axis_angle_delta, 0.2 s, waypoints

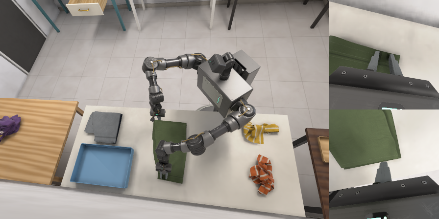R 532 -117 913, 5 7 -100, 77 -63 0, 0. L 735 271 822, 39 48 -78, 77 -64 0, 28. Base. Camera 643 477 2270, -12 -42 -90, -85 51 -12

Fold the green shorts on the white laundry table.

right position: 0.1 0.0 0.0
left position: 0.2 -0.1 -0.3; rotation: -0.70 0.32 0.64 0.5; gripper: 4.0
base: 0.0 0.0 0.0
